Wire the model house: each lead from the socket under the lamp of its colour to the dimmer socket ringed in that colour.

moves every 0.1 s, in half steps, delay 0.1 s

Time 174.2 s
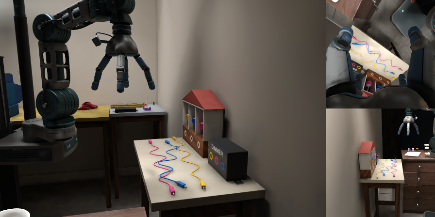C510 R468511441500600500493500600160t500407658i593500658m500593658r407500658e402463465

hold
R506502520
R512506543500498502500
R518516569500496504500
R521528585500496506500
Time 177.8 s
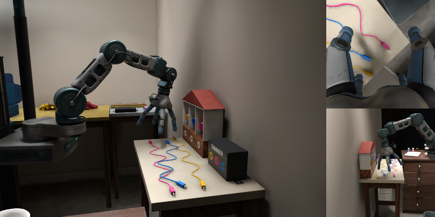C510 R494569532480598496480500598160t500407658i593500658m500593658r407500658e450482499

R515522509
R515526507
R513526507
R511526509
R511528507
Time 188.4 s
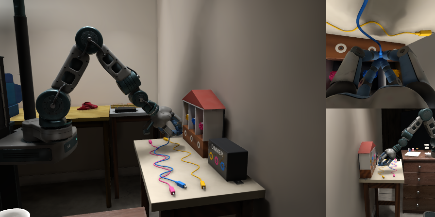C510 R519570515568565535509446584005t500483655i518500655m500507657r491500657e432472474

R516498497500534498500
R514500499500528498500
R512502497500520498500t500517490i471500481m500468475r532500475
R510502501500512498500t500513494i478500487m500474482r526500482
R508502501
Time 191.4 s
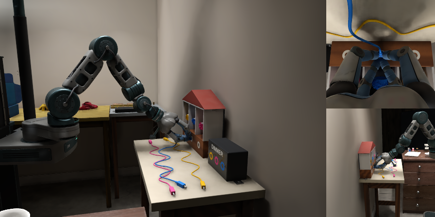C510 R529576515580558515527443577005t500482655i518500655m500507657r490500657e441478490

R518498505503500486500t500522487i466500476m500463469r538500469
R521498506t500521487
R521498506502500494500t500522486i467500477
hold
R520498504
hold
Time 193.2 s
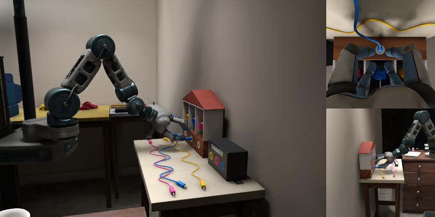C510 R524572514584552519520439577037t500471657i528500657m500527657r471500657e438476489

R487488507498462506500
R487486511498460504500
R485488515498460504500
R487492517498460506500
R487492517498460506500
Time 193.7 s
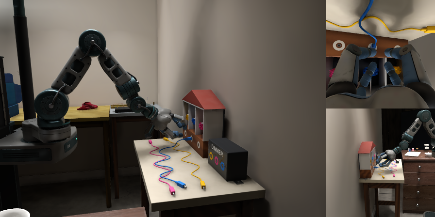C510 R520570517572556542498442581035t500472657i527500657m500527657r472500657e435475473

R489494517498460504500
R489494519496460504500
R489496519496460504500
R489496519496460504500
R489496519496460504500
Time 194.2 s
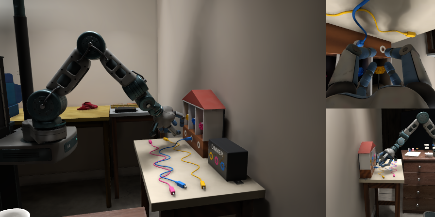C510 R516568522551560562473444578035t500472657i527500657m500527657r472500657e438478465

R490496521496460502500
R490498521496462502500
R490500521496462502500
R490500523496462502500
R490502523496462502500
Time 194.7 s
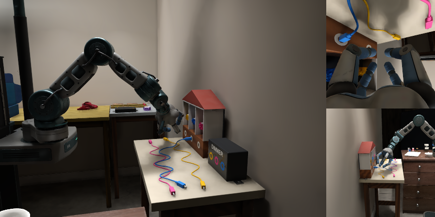C510 R513567528526564573448445566035t500472657i527500657m500527657r472500657e446484463

R492502523494462502500
R492502523494462500500
R490504525496462500500
R490506525496462500500
R492508525496462500500
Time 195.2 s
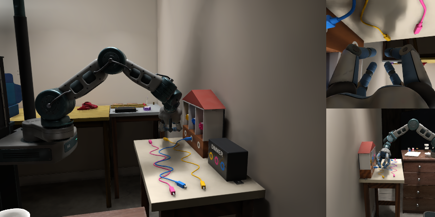C510 R509568534499567574429447547035t500472657i527500657m500527657r472500657e456492467

R492510525494464498500
R494512521496468498500
R493512517496474500500
R497512510498484500500
R497510508500490500500
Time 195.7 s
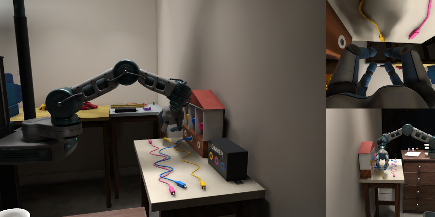C510 R507571539478571567418450526035t500472657i527500657m500527657r472500657e468502475

R498504504
R500502504500498500500
hold
hold
R498508502
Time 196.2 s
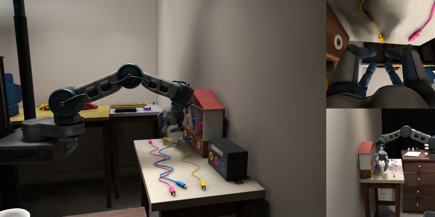C510 R506572540475571566416450522035t500472657i527500657m500527657r472500657e470504477

R496516506
R497524508
R496526506
R498526504
R498524504
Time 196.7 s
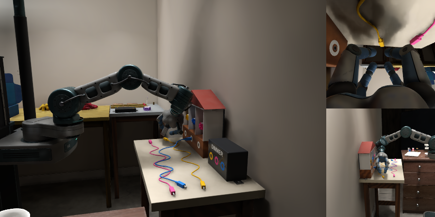C510 R506576542475571566416450522035t500472657i527500657m500527657r472500657e470506477

R500524504
R500520502
R500514500
R500510500
R500506500
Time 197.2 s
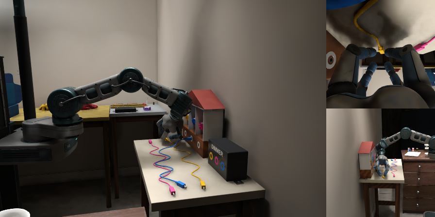C510 R506582542475571566416450522035t500472657i527500657m500527657r472500657e470508478

hold
hold
R498502502t500504500i495500500m500495500r504500500
R498506504
R498508502t500504500i495500500m500495500
R500508500t500504500i495500500m500495500r504500500
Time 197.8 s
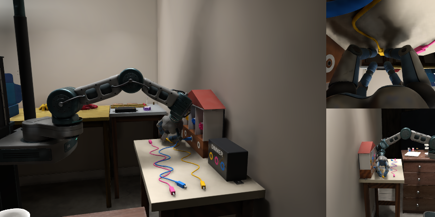C510 R505583543475571566416450522029t500475657i524500657m500524657r475500657e470509478

R500508500t500504500i495500500m500495500r504500500
R500508500t500499500i501500500m500495500
R500508500i501500500m500495500r504500500
R500510500m500495500r504500501
R500510500m500495500r504500500
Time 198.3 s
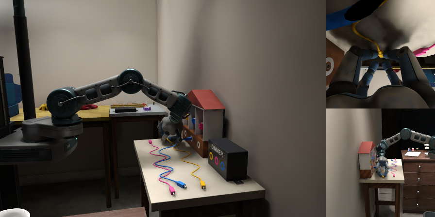C510 R505585543475571566416450522019t500479656i520500657m500517657r480500657e470510478

Rm500495500r504500500
R500512500m500495500r505500500
Rm500495500r505500500
Rm500495500r505500500
Rm500495500r505500500
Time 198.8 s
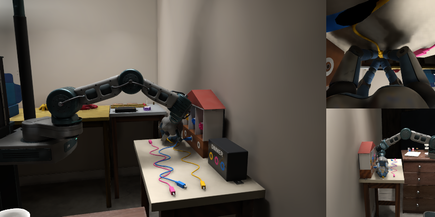C510 R505585543475571566416450521012t500479656i520500657m500510658r486500658e470510478

R500510500r506500500
R500508500r507500499
R498504500t500501500i495500498m500490495r509500495
R496498498t500510495i481500490m500476484r523500485
R492486497500504500500t500519490i468500480m500464472r535500473
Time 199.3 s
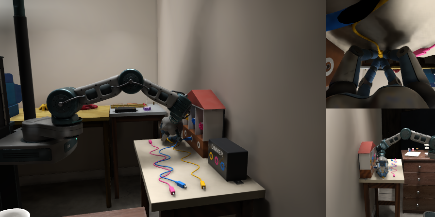C510 R505585543475571566416450522010t500479656i519500657m500508659r489500659e470510478

R490472497500512500500t500520489i470500480m500465472r535500473
R489464493500524500500t500514493i479500487m500473480r527500481
R489466491502532500500e443444470
R491470491502538500500m500473481e437448471
R495474490502540500500e442450479
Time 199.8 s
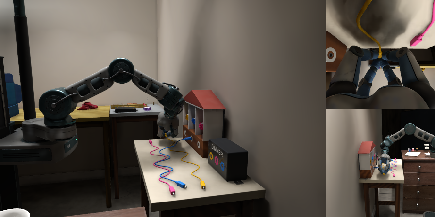C510 R503578541488570570422450537007t500480655i516500655m500506657r489500658e462499473

R498476494502540500500t500516491i476499485m500470477r531500478
R500480494504538500500t500515492i477499486m500471479r529500479
R500482494504538500500t500514493i480499488m500473481r527500481
R502484494502540500500i480499488
R502486496502540500500t500515492i478499486m500472479r529500479
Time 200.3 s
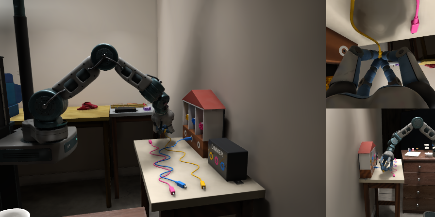C510 R504572540513568572439448560006t500480655i516500656m500506657r489500658e447487469

R504486494502538500500t500514493i479499488m500473481r527500481
R506488494502538498500i479499488
R506490498502540498500t500515492i478499486m500472479r529500480
R506490498502540498500t500514493i479499487m500473480r528500481
R506492498502540500500t500516491i476499484m500470477r531500478
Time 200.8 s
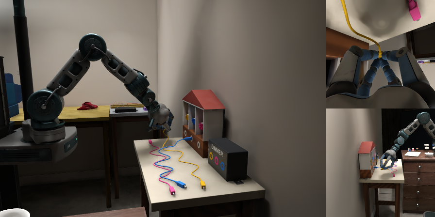C510 R505569538539567564464447577006t500480655i516500656m500506657r489500658e436479471

R508492497502538498500t500518490i473499482m500467474r534500475
R510494499500538498500t500521488i470499479m500464470r537500471
R510496499500540498500i470498479
R512498501500540498500i470498479
R514498501500540498500i470498479
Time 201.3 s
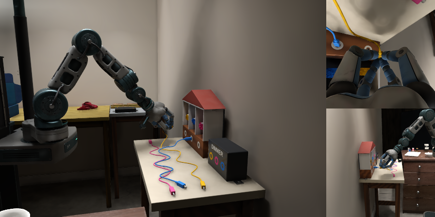C510 R508568537559565547492446584006t500481655i516500655m500505657r490500658e428473478

R516500501502540498500i470498479
R520502502502540498500i470498479
R522504504500540498500i470498479
R522506504500536498500i470498479
R520506504500528498500i470498479
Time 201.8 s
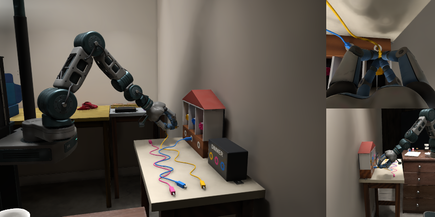C510 R514568537573564524520445581005t500481655i516500655m500505657r490500658e428474490

R520508502500518500500i470498479
R518508505500510500500t500515492i477497485m500471478r530500478
R510506503t499513493i480497488m500474481r527500481
R504502502498502498500i480497488
R500500498i480497488
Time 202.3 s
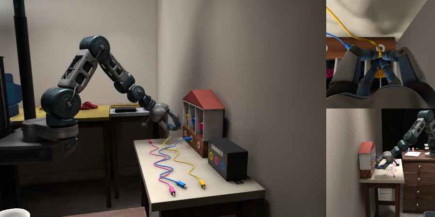C510 R518569537576563516529445578006t500480655i516500656m500506657r489500658e431476497

R500500500500500500500t499514493i480497488
R500500500i480497488
Rt499514493i480497488
R500506500t499515492i478497487m500472480r529500480
R500512500500500504500t499515492i478497486m500472479e504508500
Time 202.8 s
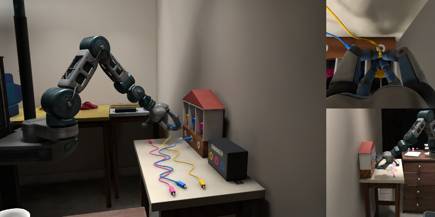C510 R518569537576563515529445578006t500480655i516500656m500506657r489500658e431476498

R502520500498502506500t499515492i478497486e506514502
R504522502499502508500t499515492i478496486e510512505
R504522504499502508500t499515492i478496486
R506520504499500508500t499515492i478496486
R508512501498500506500t499515492i478496486
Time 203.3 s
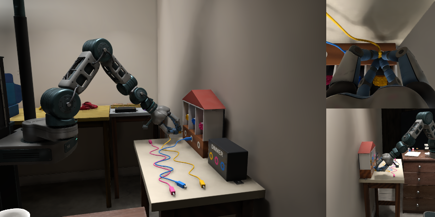C510 R519575538572568514534448578006t500480655i516500655m500505657r489500658e433479499

R508508501t499515492i478496486
R508504503t499515492i478496486
R508502503t499515492i478496486
R508500501t499515492i478496486
R510500501t499515492i478496486
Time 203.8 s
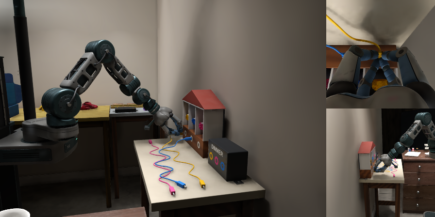C510 R521576538571569513535449579006t500480655i516500655m500505657r489500658e435480500

R510498501t499515492i478495486
R508500501502500498500t499515492i478495486
R506500502502500494500t499515492i478495486
R508500501503500488500t499517491i476495485m500470477r531500478
R510500501505500484500t499519490i473495482m500467474r534500474
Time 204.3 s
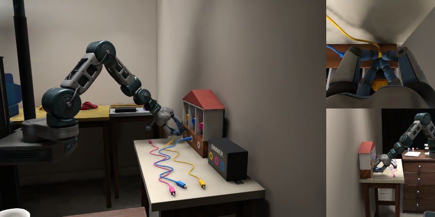C510 R523576539573567514533448578006t500480655i516500655m500505657r489500658e436481500

R512500501504500480500t499521488i470496479m500464470r537500471
R514498501504500480500t499522487i468496477m500463468r539500468
R518498503504502480500t499522486i469496477
R520498502505502484500t499522487i469496477
R520498502503500488500t499521488i469496478
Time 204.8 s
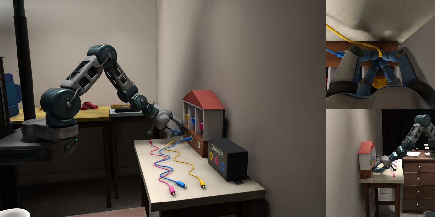C510 R524576539582555516525441576004t500481654i516500655m500505657r489500658e436484504

R522498502501500490500t499521488i469495478
Ri467500476
hold
hold
R516498501t500511495i482500490m500481487r522500487
R512498501t500501500i501500500m500501500r501500500
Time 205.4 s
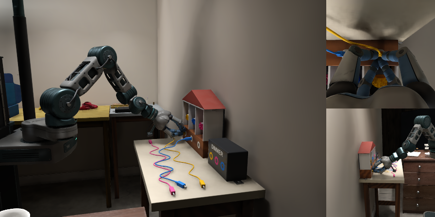C510 R524576539584552516523440576002t500481654i515500655m500502655r489500658e437486505

R508500499t500498500i502500500m500503500r498500500
R504498498t500496500i504500500m500505500r496500500
R498498496t500492500i507500500m500513500r488500499
R488494495t500489502i510500502m500521502r486500500
R477484494i509500502m500519502r485500499
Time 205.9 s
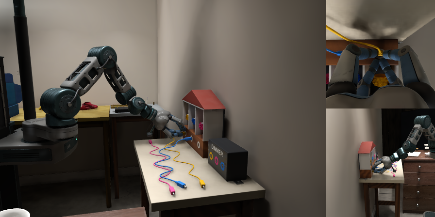C510 R524576538584551516522439576018t500473655i522500655m500511656r481500658e436486505

R471474494500498500500t500499502i504500502r493500500
R473478492500488502500t500505501i500500501r498500500
R477486492498476504500i499500500r501500500
R479490488498468506500m500501500
R475490488498462506500
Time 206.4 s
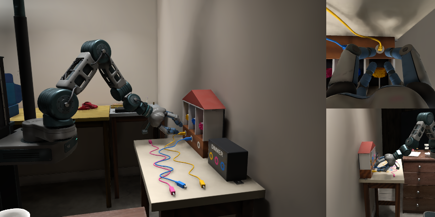C510 R517571537581553525515440579035t500472657i527500657m500526657r472500658e431480499

R473492488498460506500
R473494488498460506500
R473496488496460506500
R471496488496460504500
R471498490496460504500
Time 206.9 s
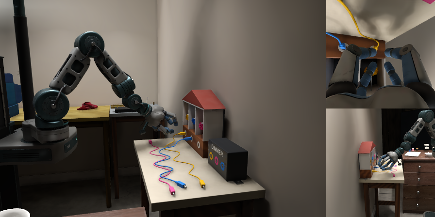C510 R510570534566557549490442581035t500473657i527500657m500527657r472500657e430475481

R471500490496460504500
R473500488496458504500
R473500488496458504500
R473500490496460504500
R473502490496460504500
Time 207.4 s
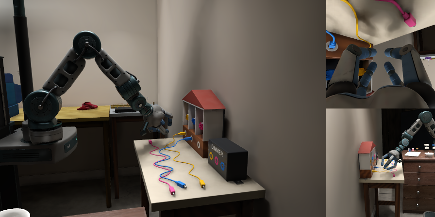C510 R502570532543561566464444575035t500473657i527500657m500527657r472500657e432477468

R473504490496460504500
R473506490494460502500
R473506492494460502500
R475506494494460502500
R476508496494462502500
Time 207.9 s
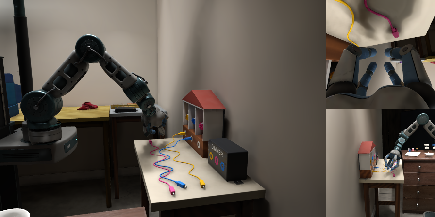C510 R494571530517565574441446561035t500473657i527500657m500527657r472500657e437481463

R476510496494462500500
R476512498494462500500
R480514498494462500500
R484514501496468500500
R486514503496474500500
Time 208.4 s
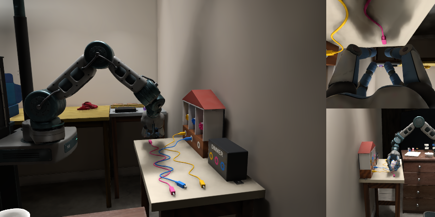C510 R487574529491569571424449540035t500473657i527500657m500527657r472500657e445486463

R490512505498482500500
R494512506498490500500
hold
R500502500500498500500
hold
